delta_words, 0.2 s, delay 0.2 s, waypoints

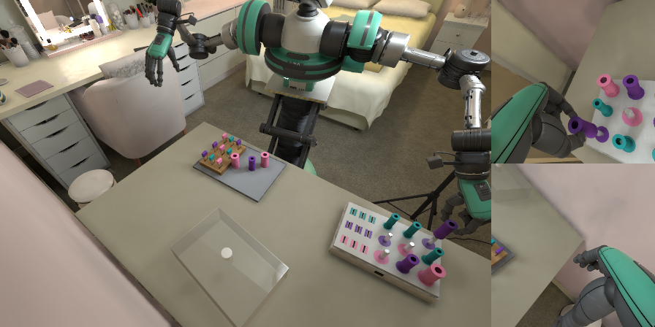R -291 413 838, 0 100 0, -42 0 -91, 96, tips 15 -12 123, 21 106 124, 4 106 125, -13 107 122, -28 104 102. L 522 562 308, 1 100 1, -24 0 97, 11, tips 15 -29 124, 15 -65 125, 7 -45 62, -10 -42 56, -22 -42 51. Base. Camera 719, -1 73 69, 100 2 0

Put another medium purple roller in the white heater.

R away 1 L right 1 down 4 near 1 cw 1 close 11t501487496i502513496m500500500r500501500l500500500 B500500500
